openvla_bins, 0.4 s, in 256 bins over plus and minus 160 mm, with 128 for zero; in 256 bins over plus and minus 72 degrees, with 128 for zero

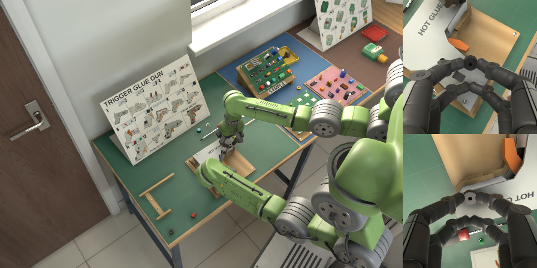R 113 26 1454, -2 53 85, -93 30 -22, 13, tips 18 -14 146, 18 15 146, -18 6 143, -18 -7 143. L 82 147 1365, 21 9 97, 92 32 -22, 13, tips 18 15 146, 18 -14 146, -18 -6 142, -18 6 142. Base. Camera 2009, 0 -58 -81

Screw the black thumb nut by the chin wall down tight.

139 129 127 129 181 200 0 128 128 128 128 128 128 128 128 128 128 128 128 128 128 128 128 128 128 0 128 128 128 128 128 128 128 128 128 128 128 128 128 128 128
